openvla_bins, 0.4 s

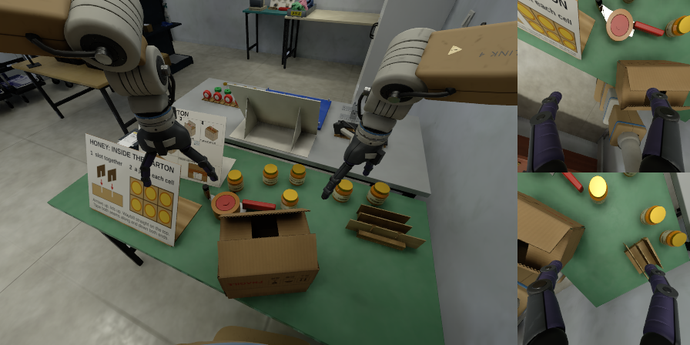R 226 25 541, 0 66 75, 86 -38 34, 126, tips 0 -72 146, 0 72 147. L -177 15 481, 0 69 72, 99 -8 9, 126, tips 0 74 146, 0 -74 147. Base. Camera 717, -1 -69 -72

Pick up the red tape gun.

126 127 129 128 128 128 255 128 128 128 128 128 128 126 127 130 129 128 127 255 128 128 128 128 128 128 153 205 160
